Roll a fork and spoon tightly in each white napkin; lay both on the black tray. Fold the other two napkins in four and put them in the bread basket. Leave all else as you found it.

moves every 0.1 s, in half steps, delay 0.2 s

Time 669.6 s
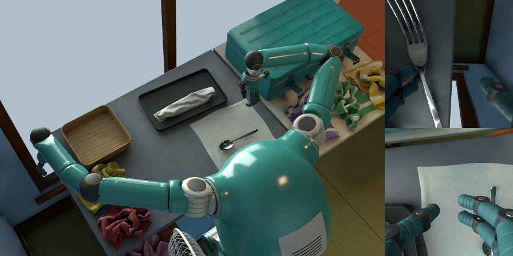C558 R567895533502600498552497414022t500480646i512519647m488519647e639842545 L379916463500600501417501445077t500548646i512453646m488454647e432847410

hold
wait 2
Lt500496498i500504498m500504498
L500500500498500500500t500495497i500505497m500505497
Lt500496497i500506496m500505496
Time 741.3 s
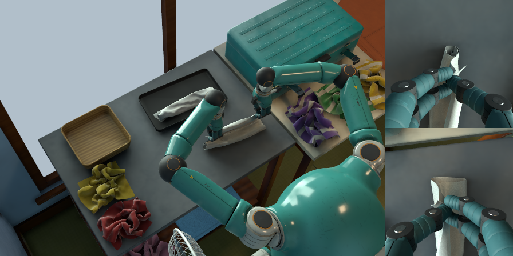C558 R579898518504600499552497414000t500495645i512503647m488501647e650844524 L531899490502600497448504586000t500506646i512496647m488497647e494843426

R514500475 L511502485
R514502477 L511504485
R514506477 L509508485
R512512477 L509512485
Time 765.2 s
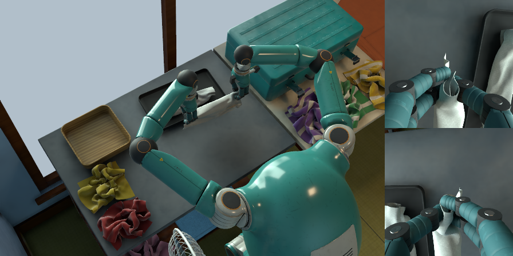C558 R556889535502600497552497415000t500491646i512498646m488504647e628842540 L506889504502600497449503586000t500506647i512494648m488495648e470839441

B508503500
B509504500
B509504500
B509504500
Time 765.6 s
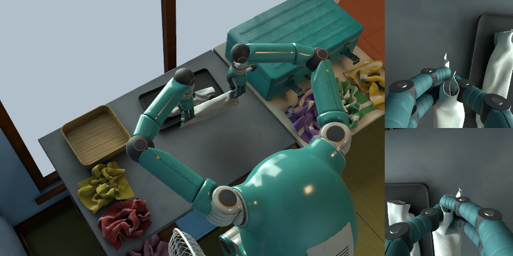C558 R554889537502600497552497414000t500491646i512498646m488504647e626842541 L503889506502600497449503586000t500506647i512494648m488495648e467839442

B509504500
B509504500
B509504500
B508504500
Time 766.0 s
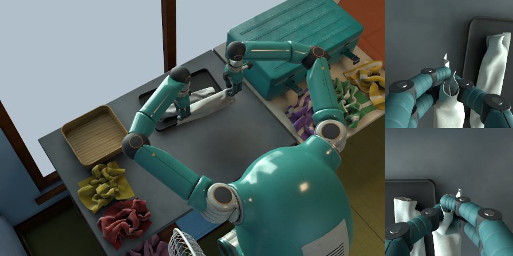C558 R550889539502600497552497414000t500491646i512498646m488504647e622842544 L499889509502600497449504586000t500506647i512494648m488495648e463839445

B507503500
B506503500
B505502500
B503501500
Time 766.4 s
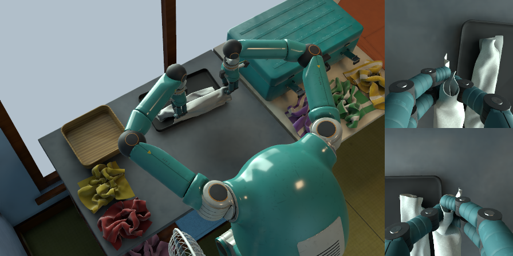C558 R547889541502600497552497414000t500491646i512498646m488504647e619842546 L496889511502600497449504586000t500506647i512494648m488495648e460839447

hold
B504502500
B513506499
B520509499
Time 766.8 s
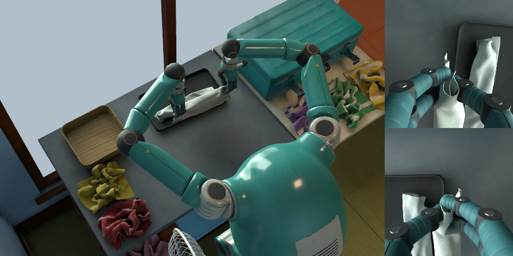C558 R546889542502600497552497414000t500491646i512498646m488504647e618842547 L495889511502600497449504586000t500506647i512494648m488495648e459839448

B519509500
hold
hold
hold
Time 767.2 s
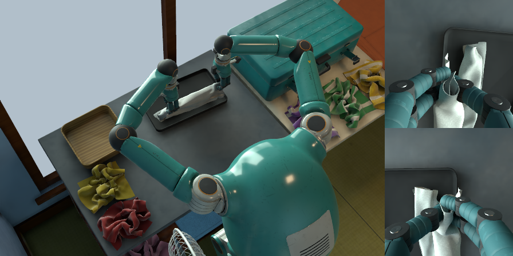C558 R539889547502600497552496414000t500491646i512498646m488504647e612842551 L488890516502600497449504586000t500506647i512494648m488495648e453839452

hold
hold
hold
hold
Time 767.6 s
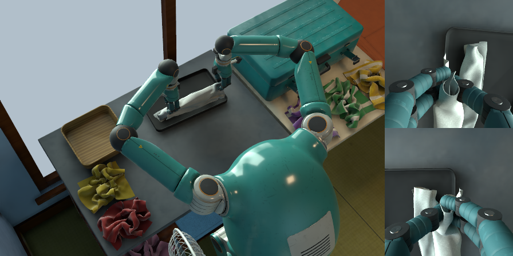C558 R540889546502600497552497414000t500491646i512498646m488504647e611842551 L489889515502600497449503586000t500506647i512494648m488495648e453839452

hold
hold
hold
hold
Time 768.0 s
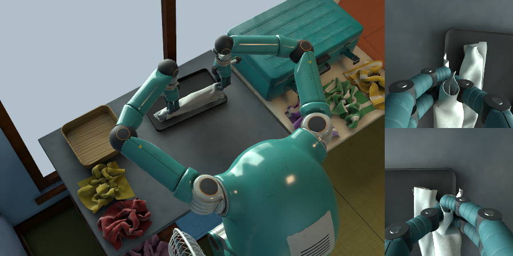C558 R540889546502600497552497414000t500491646i512498646m488504647e611842551 L489889515502600497449504586000t500506647i512494648m488495648e453839452

R491498509504500502500 L491498509504500502500
R480498521508500505500 L478496520508500505500
R470498530510500507500 L467496532512500507500
R463498537513500509500 L463496537513500507500
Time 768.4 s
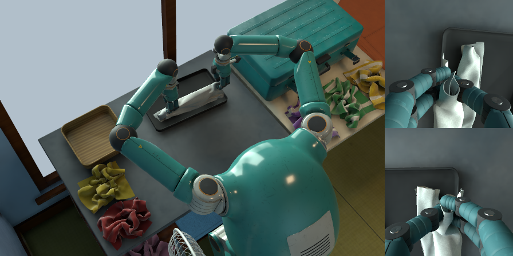C558 R538888547501600499552499414000t500491646i512498646m488504647e611842551 L487889517501600499449501586000t500506647i512494648m488495648e452839452

R463498539515500509500 L463496541513498509500
R465498541515500509500 L465496543515498509500
R469500544513500509500 L469498544515500509500
R471500544513500509500 L469500544515500509500
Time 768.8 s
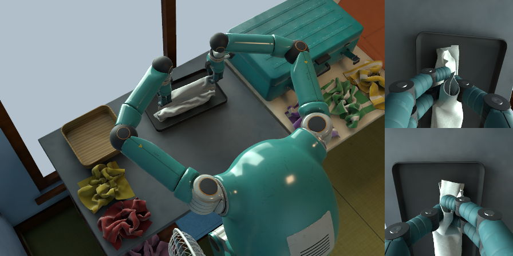C558 R531888556495599509552510415000t500491646i512498646m488504647e607842550 L479888525495600508448491585000t500506647i512494648m488495648e453839452

R470504546515500509500 L470502548515500509500
R470506548517500509500 L470504548517500509500
R472510546517500509500e492502499 L472508546517500511500
R472512546517500511500e494502500 L472512546517500511500e505506508
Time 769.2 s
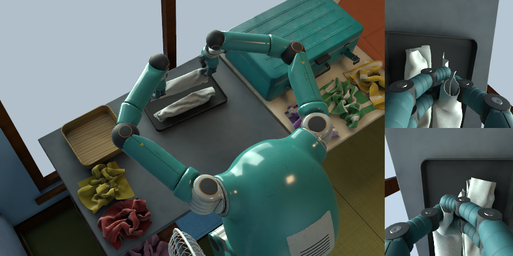C558 R524889566489598519551522417000t500491646i512498646m488504647e604843550 L473888536489598519450478584000t500506647i512494648m488495648e454840454

R473516544517500511500 L473518544515500509500
R475518540515500511500 L475518540515500509500
R482526531512500507500 L482528531512500507500
R486518523508500505500 L486518523510500505500
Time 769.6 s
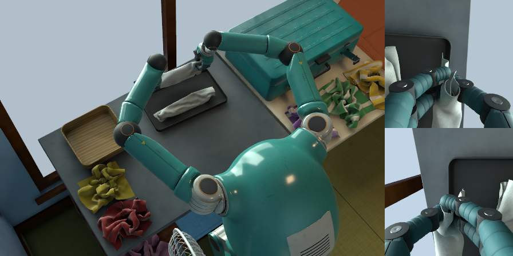C558 R518891576482593530549536420000t500491646i512498646m488504647e602844550 L467891546482594530452465580000t500506647i512494648m488495648e455841456

R493512512504500502500 L493510512
hold
hold
hold
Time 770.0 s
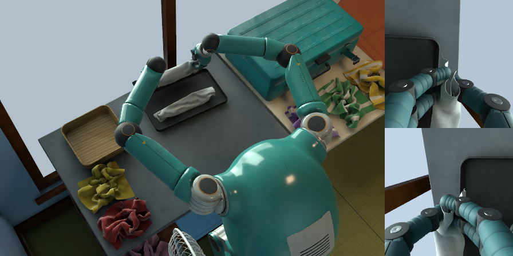C558 R515895580479591535548540422000t500491646i512498646m488504647e601847550 L464895550479591535453459578000t500506647i512494648m488495648e456844458

hold
hold
L500500498
R502500498
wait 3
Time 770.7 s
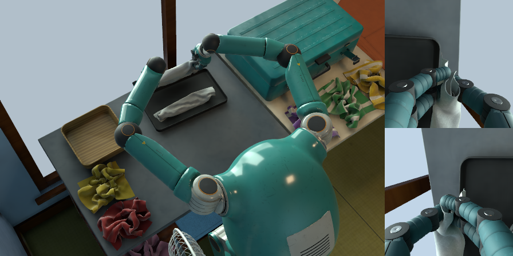C558 R515895580479591535548541422000t500491646i512498646m488504647e601847550 L464895550479591535453459578000t500506647i512494648m488495648e456844457

R502506498 L502506496
R504512494502500502500 L505512492502500502500
R507518490504502502500 L505520490504500502500
R507522488504502502500 L505522488504500502500
R507526488 L507524488
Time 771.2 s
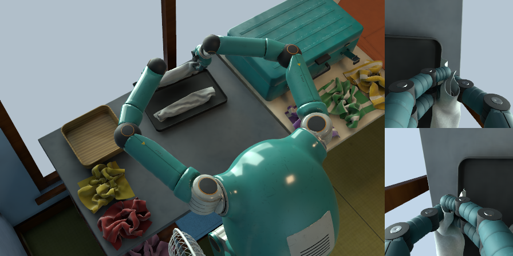C558 R516896579478591535548541422000t500491646i512498646m488504647e602848550 L465896549479591535453459578000t500506647i512494648m488495648e455845457

R507526488 L507526488
R507524488496500498500 L507526487496498498500
R507526488492500495500 L507524487492500495500
R507524488488500493500 L507522488488500493500
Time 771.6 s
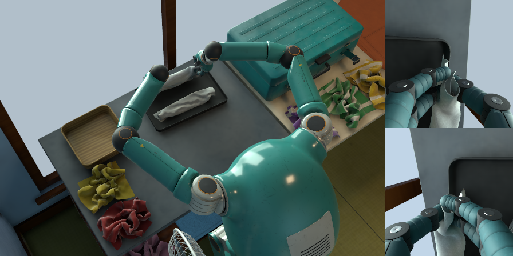C558 R517902577478590537546543423000t500491646i512498646m488504647e604850551 L466902546478590537453457577000t500506647i512494648m488495648e453847455

R505518488487500493500 L507520490487500491500
R505514492485500491500 L507516492485500491500
R504512494483500489500 L505514492483500489500
R502510494481500488500 L504510494483500489500
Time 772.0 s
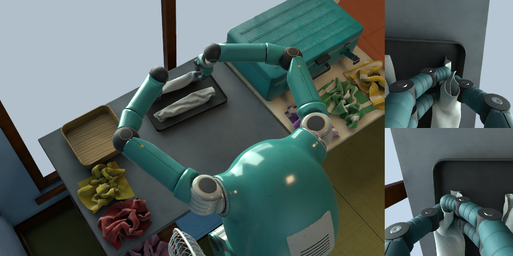C558 R519906574482594530548535420000t500491646i512498646m488504647e603852550 L468906544482594530451465580000t500506647i512494648m488495648e454849456

R502510494481500488500 L502510494481500488500
R504510494483500489500 L502508496481500488500
R502508494483500489500 L504508496481500488500
R502508496481500488500 L502508496481500488500
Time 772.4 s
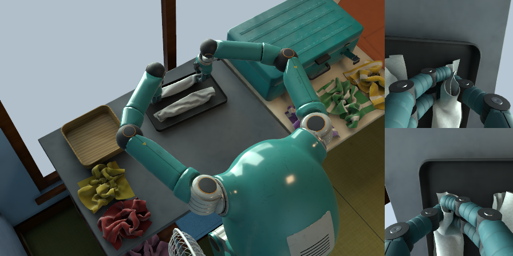C558 R520909572490598517550519416000t500491646i512498646m488504647e598853549 L469909542490598517449480584000t500506647i512494648m488495648e457851459

R502508496481500488500 L502508496481500488500
R502508496481500488500 L502508496481500488500
R502508496481500488500 L502506496481500490500
R502508498483500489500 L502506496481500490500
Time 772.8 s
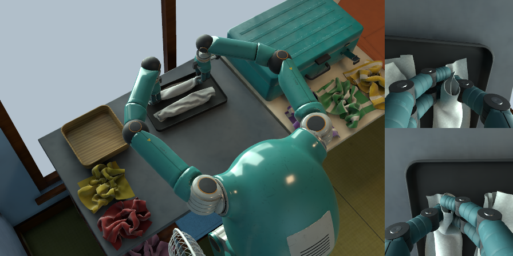C558 R521911571498600503551503414000t500491646i512498646m488504647e592854548 L469911541499600503448497585000t500506647i512494648m488495648e462852465

R502506498483500489500 L502506498483500491500
R500504498485500491500 L500506498487500491500
R500504498490500493500 L500504498488500493500
R500502498496500496500
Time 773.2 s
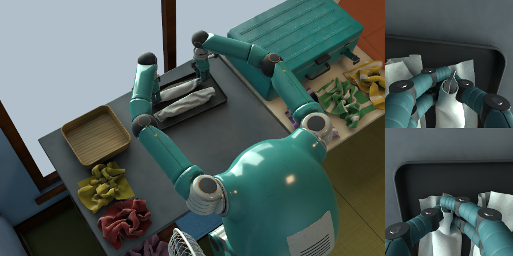C558 R521913570507599489551487415000t500491646i512498646m488504647e584855544 L470913540506599489449513585000t500506647i512494648m488495648e469853472

hold
hold
hold
hold
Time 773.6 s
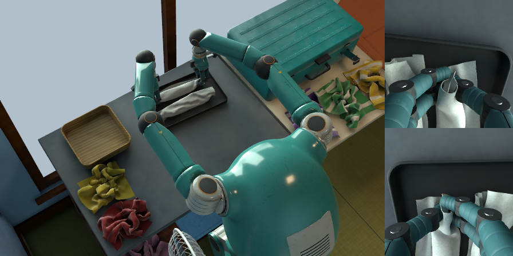C558 R521913570510598484551481416000t500491646i512498646m488504647e580856542 L470913540509598484449519584000t500506647i512494648m488495648e473854475

hold
hold
hold
hold
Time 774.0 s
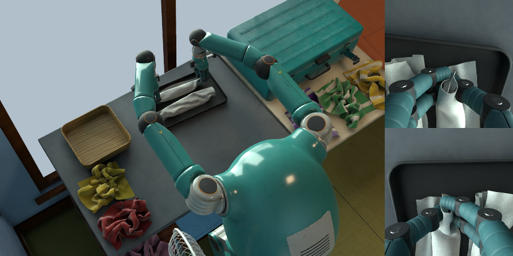C558 R521913570510598484551482416000t500491646i512498646m488504647e580856542 L470913540509598484449519584000t500506647i512494648m488495648e473854475

R498500504 L498500504502500500500
R497502508502500502500 L495500508
R495502508504500502500 L495502510504500502500
R495502508504500502500 L495502510504500502500
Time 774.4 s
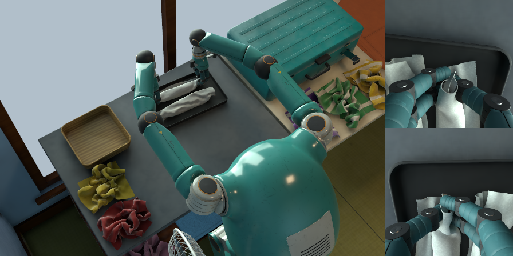C558 R521913570510598484550482416000t500491646i512498646m488504647e580856542 L470913540509598484449518584000t500506647i512494648m488495648e473854475

R495500508504500502500 L493502508504500502500
R495500508504500502500 L495500510504500502500
R495502508504500502500 L495500510504500502500
R493502508504500502500 L495500510506500502500
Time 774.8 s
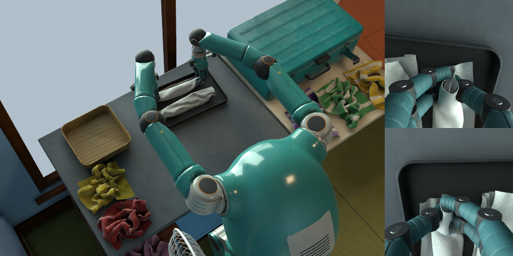C558 R520913572508599487551485415000t500491646i512498646m488504647e580856542 L469913542508599487449515584000t500506647i512494648m488495648e474854475

R495502508504500502500 L493502510
R495502508504500502500 L493502508504500502500
R495502508504500504500 L495502510504500502500
R495502508 L495502508504500502500
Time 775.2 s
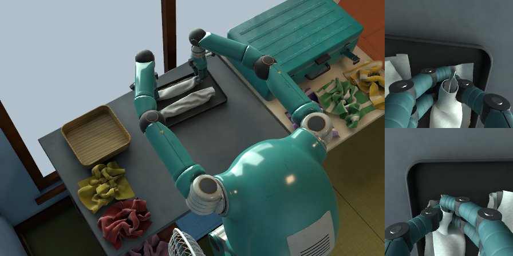C558 R519914573506599490551488415000t500491646i512498646m488504647e579856542 L468914544506599490449512585000t500506647i512494648m488495648e475854476

R498500506502500502500 L498500506
L498500502
hold
hold
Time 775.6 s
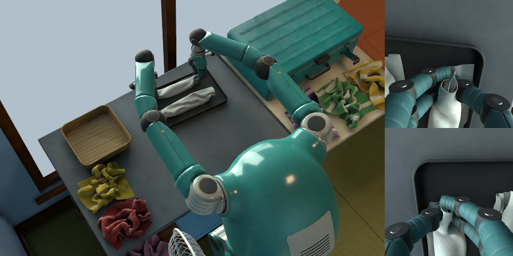C558 R518914575504600492552491415000t500491646i512498646m488504647e580856542 L467914545505600492448509585000t500506647i512494648m488495648e475854476

hold
R502502498t500518490i500489494m500486493 L500500498t500479488i500515492m500516492
R502502496t500506495i500503498m500498497 L502500498t500494494i500502496m500502496
R502500494t500492499i500518501m500513499 L502500496t500512499i500487499m500487499
R502498496502500498500t500486500i500524501m500518500 L500498496t500519499i500483499m500481499
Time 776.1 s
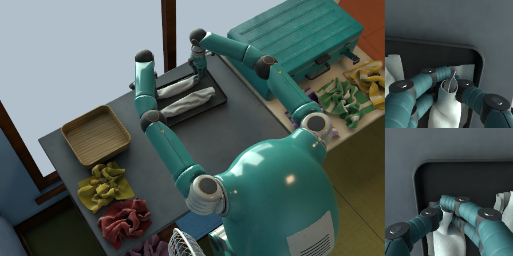C558 R519914575504600492552491415000t500491646i512498646m488504647e580856542 L467914545505600492448509585000t500506647i512494647m488495648e475854476

R502498496t500484501i500525501m500519500 Lt500521500i500481500m500479500
R502496498t500490501i500514501m500511501e506490502 L502498498502500500500t500512500i500489500m500488500
R504498498t500497500i500505500m500504500 L502496498t500504500i500496500m500496500
R502496498 L500496498
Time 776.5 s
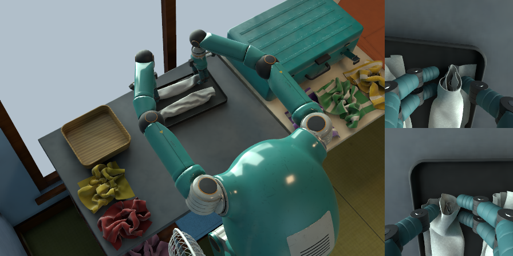C558 R519914574505600493552491415026t500478645i512521646m488521646e581856543 L467914545505600492448509585029t500524645i512478646m488477646e474853475

R500496500t500501500i500499500m500499500 L498494498
R500492502i500499500 L498492498
R502488500 L498488498
R502484500 L498484498
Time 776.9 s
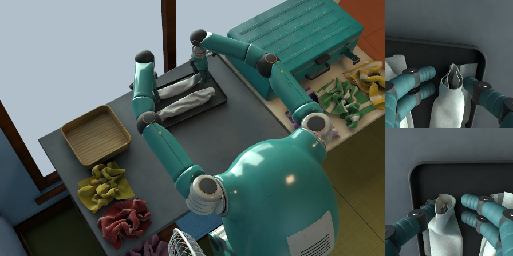C558 R519913574505600493552491415029t500477645i512523646m488522646e582854543 L467913544505600493448508585032t500525645i512476646m488476646e472853474

R502482502 L498482498
R502480502 L498480498500500502500
R504478500502500500500 L498478496502500502500
R504474498504500502500 L498474496504500502500
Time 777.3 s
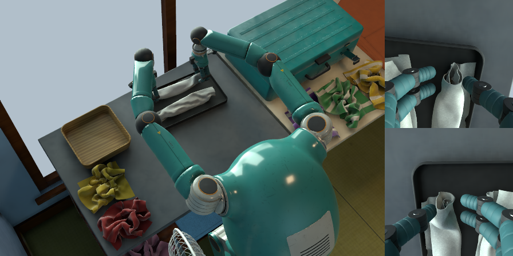C558 R520909574505600493552491415028t500477645i512522646m488522646e582853544 L466909544505600493448508585032t500525645i512476646m488476646e471851473

R502470498504500502500 L500470496504500502500
R502466498504500502500 L502466494504500502500
R502466496504500502500 L502466494504500502500
R504468494504500502500 L503470492504500502500
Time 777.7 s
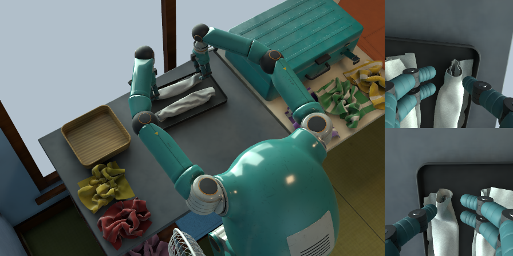C558 R520904574504600495552494415028t500477645i512522646m488522646e585850545 L466903543503600496448505585032t500525645i512476646m488476646e469848471

R505474492 L505474488
R507478490 L505476486
R509480483 L507478483
R514478477 L512480477
